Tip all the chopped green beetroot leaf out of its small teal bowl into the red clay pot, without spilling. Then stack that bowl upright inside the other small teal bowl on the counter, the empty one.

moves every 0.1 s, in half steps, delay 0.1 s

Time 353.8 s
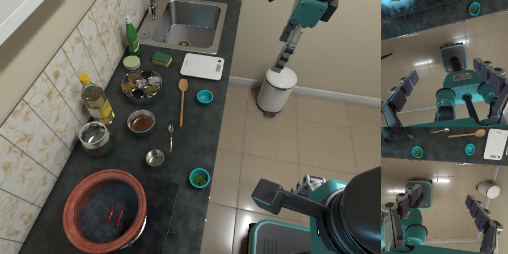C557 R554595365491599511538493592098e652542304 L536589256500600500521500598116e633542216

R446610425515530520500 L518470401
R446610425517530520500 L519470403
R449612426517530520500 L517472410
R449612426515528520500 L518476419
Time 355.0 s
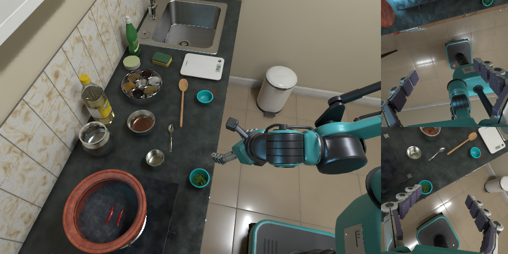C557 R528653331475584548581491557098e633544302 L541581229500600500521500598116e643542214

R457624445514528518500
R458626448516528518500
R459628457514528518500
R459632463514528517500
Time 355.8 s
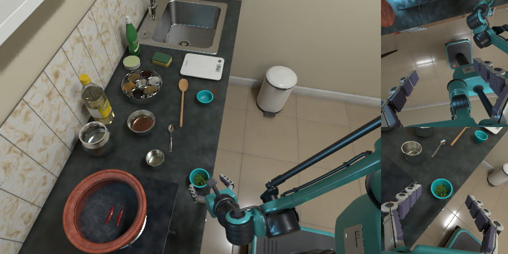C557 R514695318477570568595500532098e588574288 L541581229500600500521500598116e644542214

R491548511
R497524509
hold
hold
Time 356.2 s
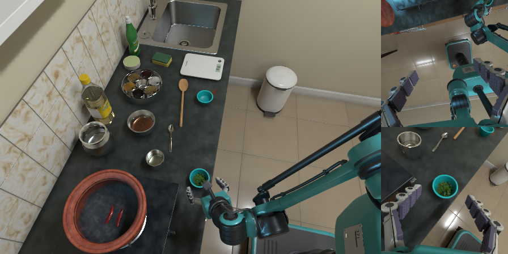C557 R512704320478570568595500531098e582583287 L541581229500600500521500598116e644542214

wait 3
R503494501 L505494503
hold
R504494501
hold
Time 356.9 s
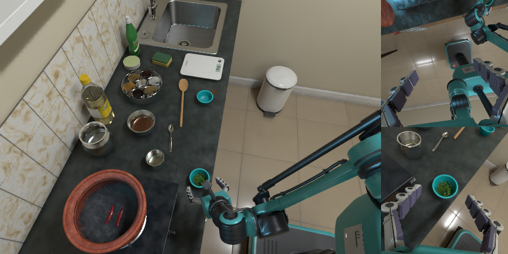C557 R512704320478571567595500532098e582583288 L541581229500600500521500598116e644542214

hold
hold
R497512516
R493528530
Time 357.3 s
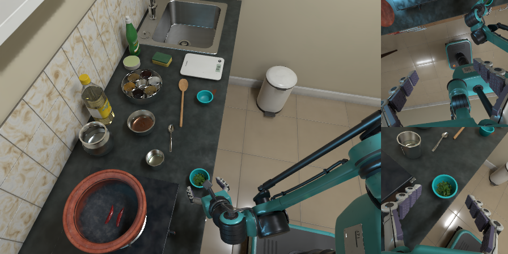C557 R512704320478571567595500532098e582582288 L541581229500600500521500598116e644542214

R487544544
R487552551
R488548548
R490540541
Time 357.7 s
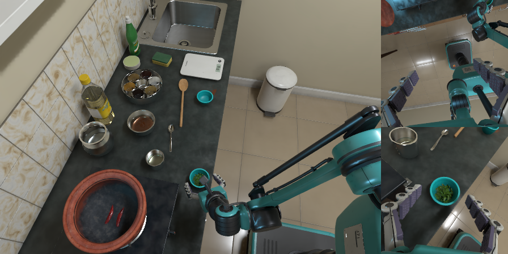C557 R510711326478571567595500532098e578588290 L541581229500600500521500598116e644542214

R493528530
R495518518
R499508511
hold
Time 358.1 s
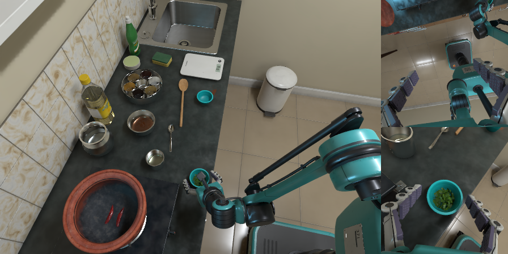C557 R508716331478571567595500532098e575593293 L541581229500600500521500598116e644542214

hold
R501496502500500500468
hold
hold
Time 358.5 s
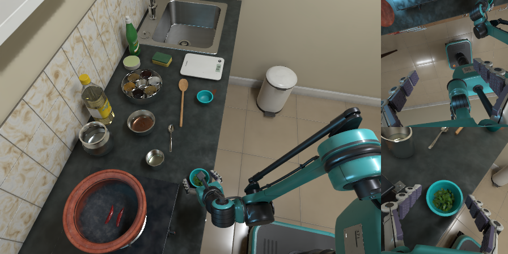C557 R508716332478571567595500532096e575594294 L541581229500600500521500598116e644542214

hold
R502498499
hold
R502494499
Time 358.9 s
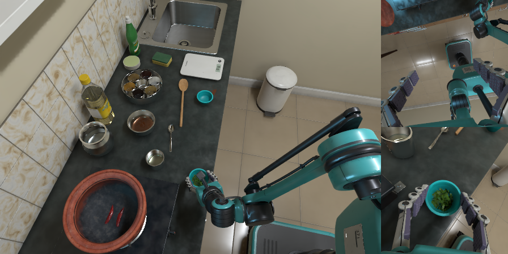C557 R508716332478570567595500532071e575594294 L541581229500600500521500598116e644542214

R504478501500500500490
R504456501
R505428503
R507406502
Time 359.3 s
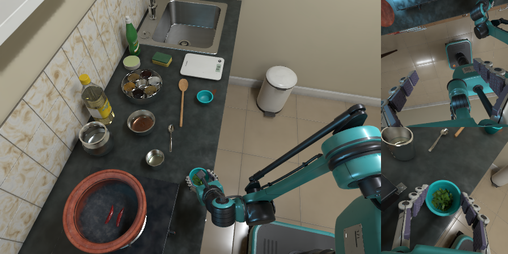C557 R508711332478571567595500532071e577589294 L541581229500600500521500598116e644542214

R508404504
R508416504
R505446503
R503470501
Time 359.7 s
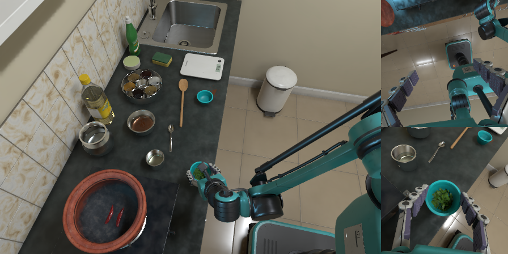C557 R509698332478571567595500532071e583580295 L541581229500600500521500598116e644542214

hold
hold
hold
hold
R502472499500496500500
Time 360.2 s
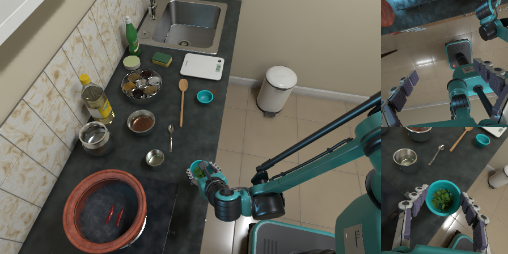C557 R509696332478570567595500532071e585577295 L541581229500600500521500598116e644542214

R497444497500490500500
R490406489498484501500
R482382478501480502500
R469370464501476502500
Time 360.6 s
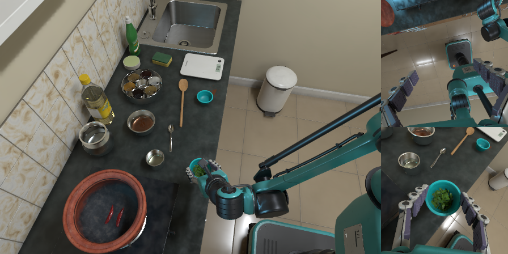C557 R508689331475571566593499535071e589572295 L541581229500600500521500598116e644542214

R457372451501474502500
R442380439501474502500
R433390429501474502500
R424402422501474502500
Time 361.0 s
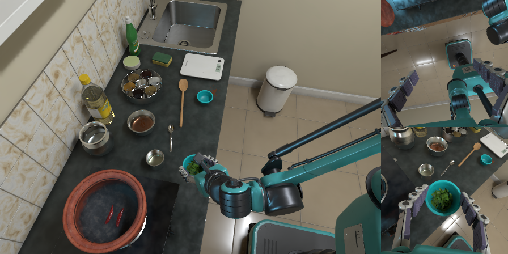C557 R502669324467571562588500548071e601561295 L541581229500600500521500598116e644542214

R418412415501474502500
R411424409501474502500
R408434404501474502500
R404448399494476500500
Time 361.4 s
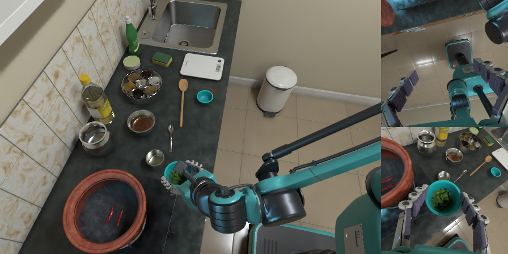C557 R489654311458571557580500559071e604559292 L541581229500600500521500598116e644542214

R405460401487480498500
R417472413474490498500
R434482433463502495500
R456490455456510495500
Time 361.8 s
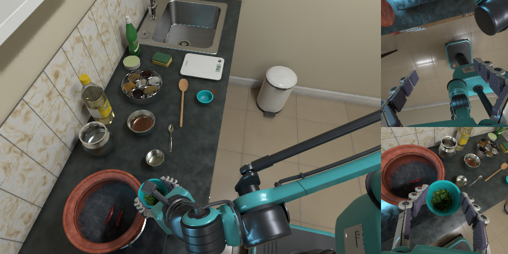C557 R473648295454575548574502568071e599563288 L541581229500600500521500598116e644542214

R472494473454516494500
R486496488454518494500
R492496494452520495500
R498496501453520496500
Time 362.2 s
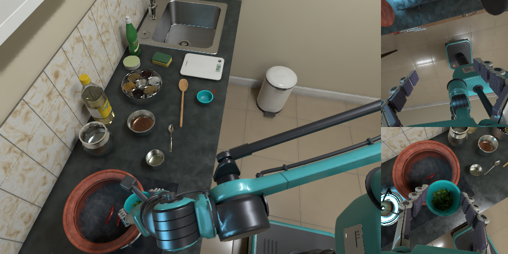C557 R467647289460586531579515560071e594567289 L541581229500600500521500598116e644542214

R499498503453522496500
R499498504453522498500
R497498505451520499500
R492498507452520501500
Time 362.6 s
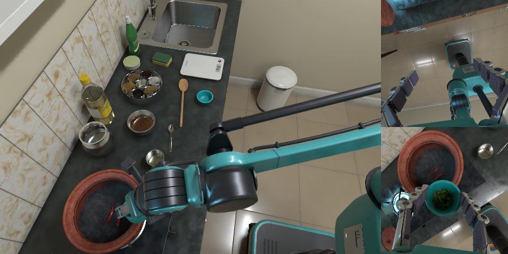C557 R466647288464593512586527544071e593568294 L541581229500600500521500598116e644542214

R486496509453520503500
R480498509453520505500
R473498509453520505500
R469498508454520507500
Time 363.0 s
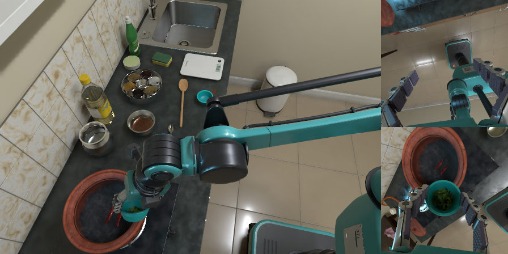C557 R464647289464593491589537525071e592568299 L541581229500600500521500598116e644542214

R465498509454520509500
R461498510453522511500
R461498510453522511500
R459498509454520513500
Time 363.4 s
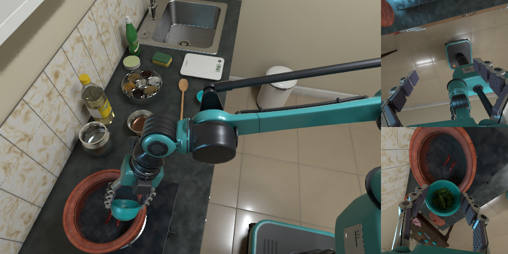C557 R458647291458586473589545504071e590571304 L541581229500600500521500598116e644542214

R461498510456520512500
R463498508456520514500
R465498509457520516500
R468498506457520518500
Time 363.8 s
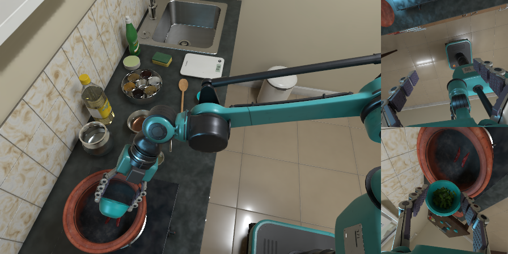C557 R451648292448574457585549481071e587574309 L541581229500600500521500598116e644542214

R473498507457520518500
R480498504458520520500
R489500504458522520500
R495500504459522522500
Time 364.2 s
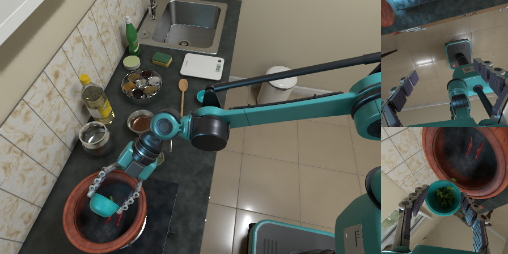C557 R446648293436557448577550460071e585577312 L541581229500600500521500598116e644542214

R501500502459520524500
R502498499460520526500
R502498499462520525500
R504498499462520527500
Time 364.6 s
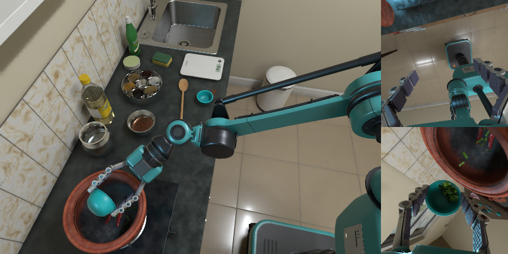C557 R445648293422532446562547438071e584579313 L541581229500600500521500598116e644542214

R504500499464520526500
R504500499468518525500
R504500499473514521500
R503498501483510514500
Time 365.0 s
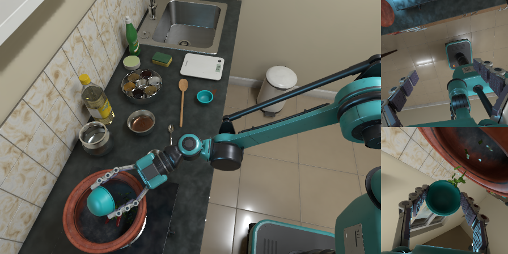C557 R445649293414512450550542424071e582582313 L541581229500600500521500598116e644542214

hold
R503496501
hold
hold
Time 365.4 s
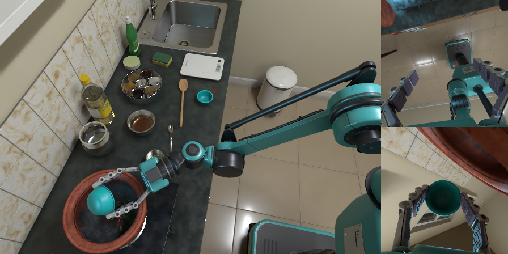C557 R445649293412503453544539419071e580585312 L541581229500600500521500598116e644542214

hold
hold
hold
R502496499
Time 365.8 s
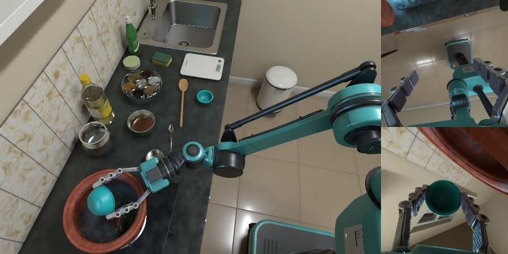C557 R445649293412503454544539419071e580585312 L541581229500600500521500598116e644542214

hold
hold
R504496499
hold
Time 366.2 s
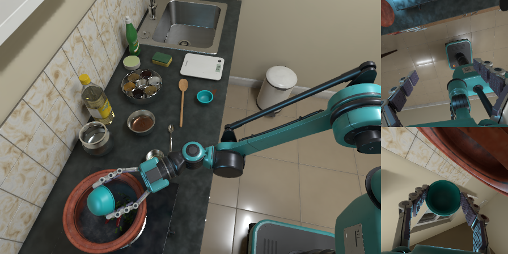C557 R445649293412503454544539419071e580585312 L541581229500600500521500598116e644542214

hold
R502496499
hold
hold
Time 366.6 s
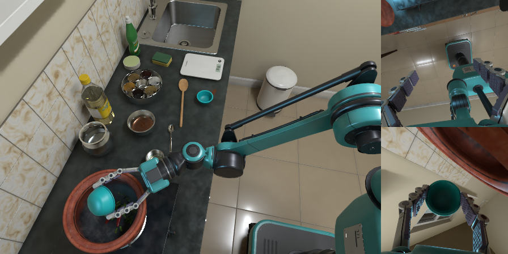C557 R445649293412503454544539419071e580584312 L541581229500600500521500598116e644542214

hold
hold
hold
hold
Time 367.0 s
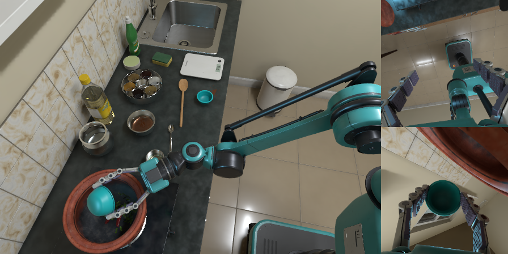C557 R445649293412503454544539419071e580585312 L541581229500600500521500598116e644542214

hold
hold
hold
hold
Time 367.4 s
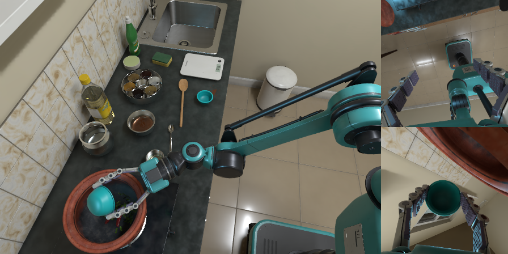C557 R445649293412503454544539419071e580585312 L541581229500600500521500598116e644542214

hold
hold
hold
hold
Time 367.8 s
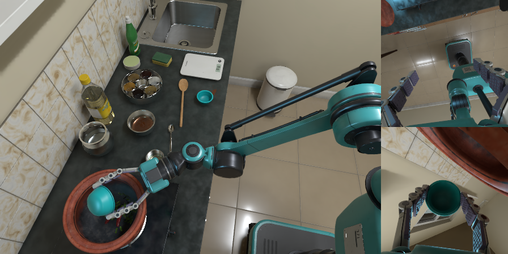C557 R445649293412503454544539419071e580585312 L541581229500600500521500598116e644542214

hold
hold
hold
hold
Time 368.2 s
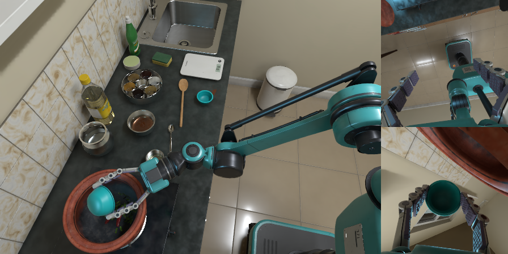C557 R445649293412503454544539419071e580585312 L541581229500600500521500598116e644542214

hold
hold
hold
R513494519508498499500
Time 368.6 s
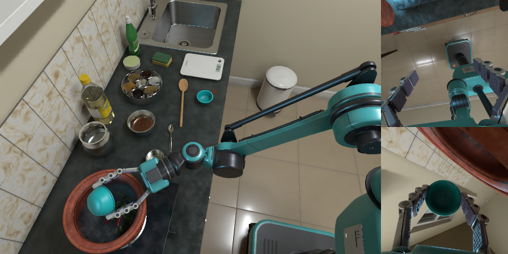C557 R445649293412503454544539419071e580585312 L541581229500600500521500598116e644542214

R524492541516496499500
R537488568528492497500
R546488588538488494500
R552488601544488494500
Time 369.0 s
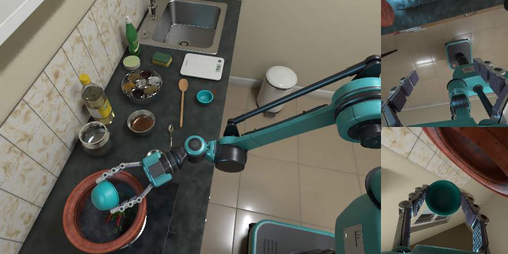C557 R447648298412507452546545423071e582582315 L541581229500600500521500598116e644542214

R556490606546486493500
R557492605546488493500
R556492606548488493500
R555492604548488493500
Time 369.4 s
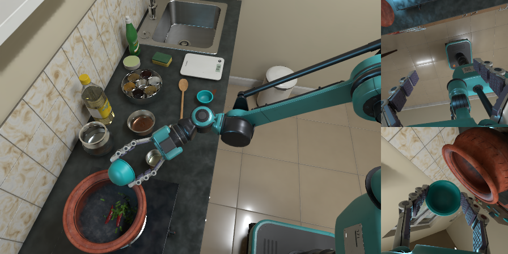C557 R456647314416523450552561440071e590574322 L541581229500600500521500598116e644542214

R555494604548486493500
R555496604546486493500
R556498606546488493500
R555498604546488493500
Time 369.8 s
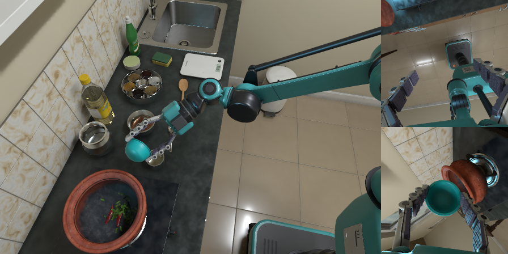C557 R465647332421540453559572463071e597569327 L541581229500600500521500598116e644542214

R557500604548488493500
R556502602548488493500
R554504602549488495500
R554506602549488495500
